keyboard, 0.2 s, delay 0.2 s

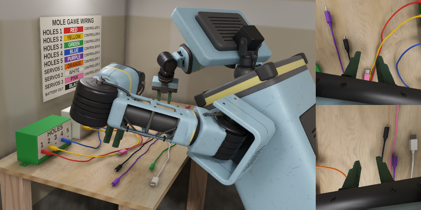R 54 437 1466, 0 94 33, 99 3 -11, 34. L -122 438 991, -25 93 -27, -73 1 69, 34. Base. Camera 506, 2 30 96, 100 -6 0

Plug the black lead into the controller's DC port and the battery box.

R> d16 f6 w12 i1 e7 l1 L> d13 f6 s15 q7 j1
